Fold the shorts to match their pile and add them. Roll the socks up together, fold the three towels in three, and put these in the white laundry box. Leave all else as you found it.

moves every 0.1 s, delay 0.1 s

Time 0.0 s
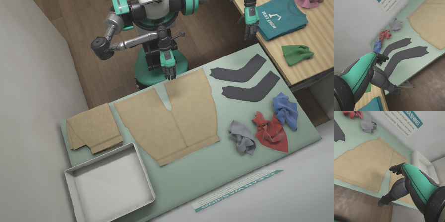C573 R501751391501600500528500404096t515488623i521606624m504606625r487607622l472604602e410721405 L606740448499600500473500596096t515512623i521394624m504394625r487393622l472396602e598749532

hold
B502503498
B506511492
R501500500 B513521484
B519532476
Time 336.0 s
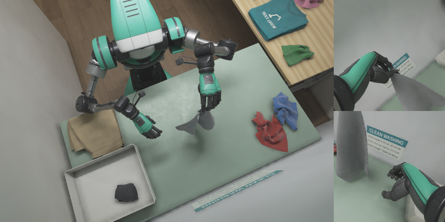C573 R482745303547588498548473417050t515514625i521579626m504579625r487580622l472582609e380761340 L534687312506582443492557582000t519455621i523441626m504448624r488449622l472447609e572722403

R511503505505514498500t500502500i500498500
R511505505505513498500r500499500
R511504505505513498500
R512505505505513498500e517498495
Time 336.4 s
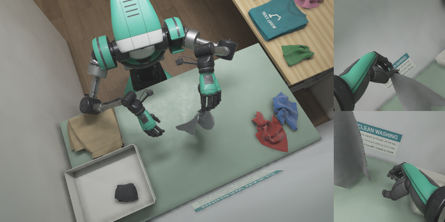C573 R486746305548588496533478408045t515517625i521577626m504577625r487579622l472580609e387761338 L534687312506582443492557582000t519455621i523441626m504448624r488449622l472447609e572722403

R513505504505514498500e518497495 Le500497502
R513506504505514498500
R513505504505513498500
R513506504505513498500
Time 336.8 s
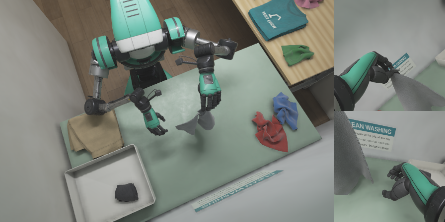C573 R492749307550586493511485402045t515517625i521577626m504577625r487578622l472580609e394760336 L534687312506582443492557582000t519455621i523441626m504448624r488449622l472447609e572721403

R513506503504513497500
R514506504504513497500
R515506503505513498500t500503500i500497500m500497500r500497500l500497500
R516505502503508499500t500507499i500496499m500498499
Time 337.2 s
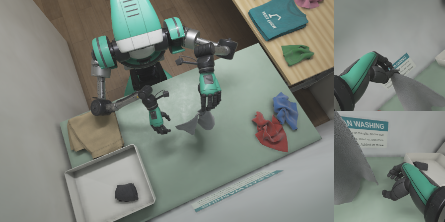C573 R498752308551585489493492401045t515517625i521577626m504577625r487578622l472580609e403761336 L534687312506582443492557582000t519455621i523441626m504448624r488449622l472447609e572721403

R517505500501503500500t500502500i500498500m500498500
R518506497
R520506495
R521506493e514495500
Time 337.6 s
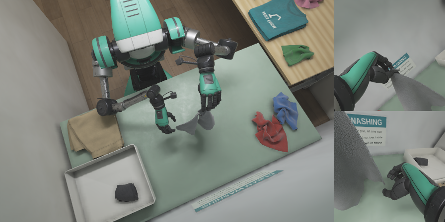C573 R505754309551585488485495401039t515520624i521574625m504575625r487575622l472577609e411760336 L534687312506582443492557582000t519455621i523441626m504448624r488449622l472447609e572721403

R521505494e511491498
R513503495e506492498
hold
hold
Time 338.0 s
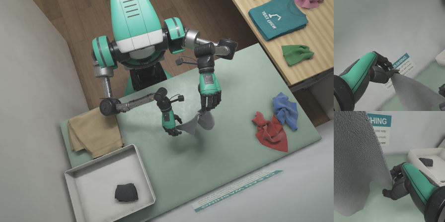C573 R513757306550586488485495401040t515519625i521575626m504575625r487575622l472577609e416758336 L534687312506582444492557582000t519455621i523441626m504448624r488449622l472447609e572721403

Rt500502500i500497500m500497500r500497500l500496500
Rt500504499m500499499r500496500
Rt501515497i500492499m500496499
Rt500503500i500498500m500499500
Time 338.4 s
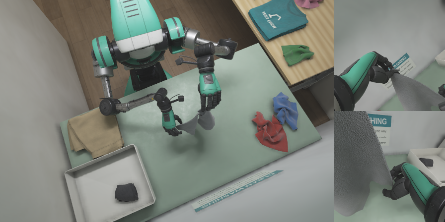C573 R513756306551585488485495401038t515520625i521573626m504573625r487574622l472575609e416758336 L534687312506582443492557582000t519455621i523441626m504448624r488449622l472447609e572721403

Rt501509498i500494499m500496500r500496500l500496500
Rt499496501i500499500m500499500r500497500l500497500
Rt500499500r500497500
Rt500510498i500494499m500498500
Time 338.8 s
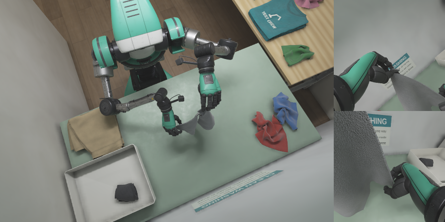C573 R513756306551585488485495401023t516530623i521566625m504570625r487569622l472571609e416758336 L534687312506582443492557582000t519455621i523441626m504448624r488449622l472447609e572721403

Rt500499501i500500501m500499501
Rt500501500i500499500m500499500
Rt501508498i500494499m500496499r500497500l501496500
Rt500499501i500499500m500495500
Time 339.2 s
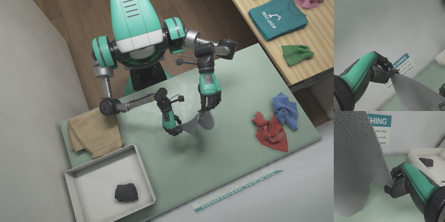C573 R513756306551585488485495401020t515532623i521565625m504569625r487568622l472571609e416758336 L534687312506582443492557582000t519455621i523441626m504448624r488449622l472447609e572721403

Rl500497500
Rt500501500i500499500m500500501
Rt501514496i500491498m500498499r500496500l500496500
Rt500502500i500497500m500496500
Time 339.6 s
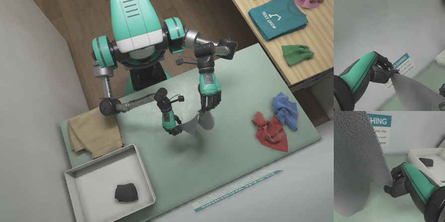C573 R513756306551585488485495401018t515531624i521563625m504564625r487565622l472567609e416758336 L534687312506582443492557582000t519455621i523441626m504448624r488449622l472447609e572721403

Rt500505498i500498499m500496499r500494500l500494500
Rt501514494i500493497m500494498r500495500l500495500
Rt503525489i499487495m500492497
Rt503524489i499487495
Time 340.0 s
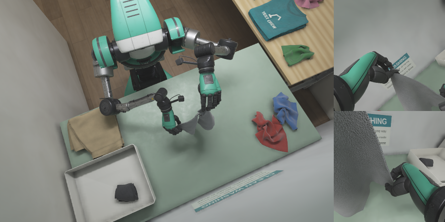C573 R513756306551585488485495401003t516541621i521557624m504560624r487559622l472561609e416758336 L534687312506582443492557582000t519455621i523441626m504448624r488449622l472447609e572721403

Ri499486495m500494498r500499500l500499500
Rt503524487i500484494m501493497r500498500l500498500
Rt503524487i500483494m501492497
Rt503525487r500498500l500498500
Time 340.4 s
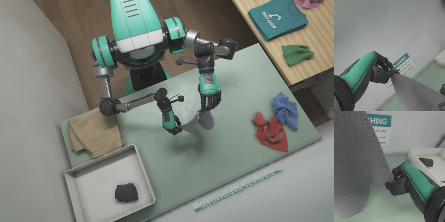C573 R513756306551585488485495401001t516543622i521558624m504559624r487556622l472558609e416758336 L534687312506582443492557582000t519455621i523441626m504448624r488449622l472447609e572721403

Ri499483493m500491497r500498500
Ri499482493l500498500
Rt503526487r500498500
Rt502527486m500491496
Rm500490496l500499500
